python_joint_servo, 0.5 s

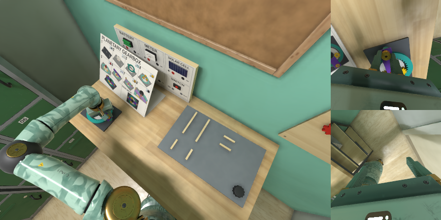R joints 108 66 -71 95 -145 146 152, 505 -403 187, 0 0 -100, 0 -100 0, 110. L joints 74 135 -89 98 131 -80 70, 123 680 58, -1 1 -100, -100 5 1, 24. Torso joints 210. Camera 275 229 776, 18 41 -89, 89 -46 -4
right.servo_j([1.885, 1.147, -1.243, 1.667, -2.530, 2.553, 2.653])
right.gripper.move(0.110)
left.servo_j([1.290, 2.355, -1.546, 1.716, 2.290, -1.389, 1.222])
left.gripper.move(0.024)
torso.move(0.210)

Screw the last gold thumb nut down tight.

right.servo_j([1.887, 1.149, -1.243, 1.670, -2.530, 2.554, 2.653])
left.servo_j([1.576, 2.358, -1.566, 1.718, 2.208, -1.650, 0.261])
left.gripper.move(0.007)
